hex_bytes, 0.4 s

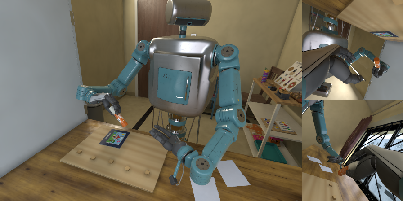R -147 331 626, 64 65 -40, 48 -75 -46, 16, tips 14 32 124, 24 62 125, 6 64 126. L 25 358 531, -84 -41 36, -23 -33 -92, 54, tips 15 -12 124, 24 -81 125, 7 -82 125. Base. Camera 1299, 1 39 92, 100 -3 0

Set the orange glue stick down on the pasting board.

7F24436DDC89590BFAFBA8008008008008008008008008007FE8027ED8008008006E4800800800800800800800800800800800800
